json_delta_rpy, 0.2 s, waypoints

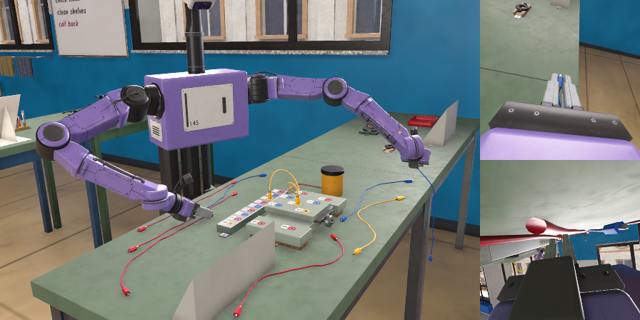R 286 -109 19, -10 86 -50, -99 -12 0, 12. L 442 746 70, -39 77 -50, 90 44 0, 12. Base. Camera 1517 -715 605, -82 49 -29, 52 85 -3

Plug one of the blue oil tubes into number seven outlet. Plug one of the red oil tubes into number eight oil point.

{"right": {"position": {"x": -0.6, "y": 0.2, "z": 14.2}, "rotation": {"roll": -1.0, "pitch": -3.5, "yaw": 3.5}, "grip": 0.00}, "left": {"position": {"x": -2.5, "y": -31.5, "z": 7.6}, "rotation": {"roll": -4.0, "pitch": -2.1, "yaw": 0.1}, "grip": 0.00}}
